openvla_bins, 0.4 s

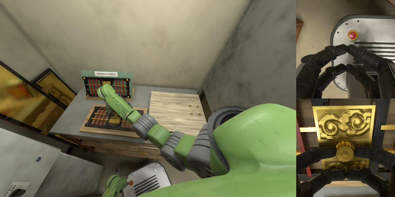R -244 122 773, 0 63 77, -99 -8 7, 24, tips 19 -20 131, 18 20 131, -18 7 126, -18 -7 126. L -194 656 763, 0 64 77, 92 -29 24, 0, tips 18 9 146, 18 -4 146, -18 -6 146, -18 7 146. Base. Head -22 50. Camera 1498, 0 -64 -77

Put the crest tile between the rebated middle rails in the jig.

122 131 127 128 128 128 20 128 124 130 128 134 131 128 134 131 128 122 131 128 128 128 128 128 128 0 128 128 128 128 128 128 128 128 128 128 128 128 128 128 128 128 128
